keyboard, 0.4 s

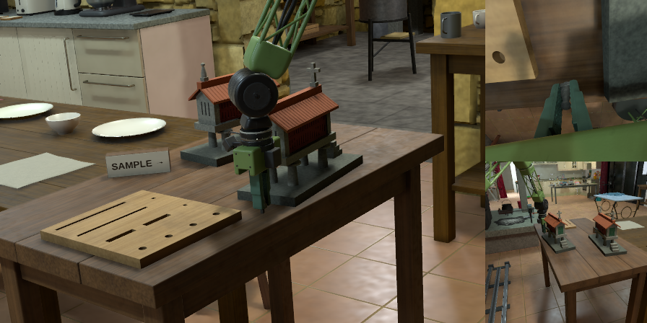R -6 553 1552, 0 100 0, 52 0 85, 14. Base. Camera 548, -2 28 96, 100 8 0

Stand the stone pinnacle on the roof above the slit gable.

> d1 r60 w3 e1 x14
